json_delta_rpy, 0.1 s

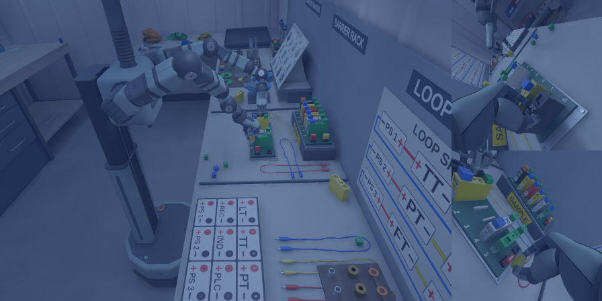R 544 -53 112, 0 -1 -100, 99 14 0, 11, tips 13 21 105, 13 52 105, 6 37 54, -8 35 48. L 592 200 82, 1 1 -100, 1 100 1, 8, tips 13 -24 104, 13 -52 105, 6 -37 52, -8 -36 47. Base. Camera 508 -1075 796, -7 80 -59, 100 4 -7

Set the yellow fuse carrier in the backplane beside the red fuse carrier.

{"right": {"position": {"x": 19.2, "y": -0.4, "z": -7.4}, "rotation": {"roll": 0.0, "pitch": 0.1, "yaw": -1.9}, "grip": 0.00, "ring": {"ring_x": 0.0, "ring_y": 1.3, "ring_z": -1.2}}, "left": {"grip": 0.00}}
